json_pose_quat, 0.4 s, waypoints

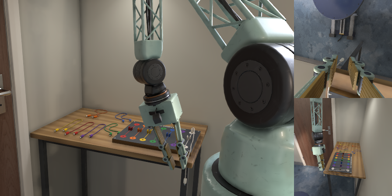R 282 -372 813, -30 -13 -95, 95 -4 -30, 30. Base. Camera 85 531 1284, 32 -91 -25, -94 -34 3
{"arm": {"position": [0.282, -0.372, 0.813], "rotation": [0.062, -0.703, -0.691, 0.154], "gripper": 0.030}, "base": [0.000, 0.000, 0.000]}

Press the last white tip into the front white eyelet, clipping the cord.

{"arm": {"position": [0.261, -0.378, 0.760], "rotation": [0.049, -0.704, -0.688, 0.167]}}
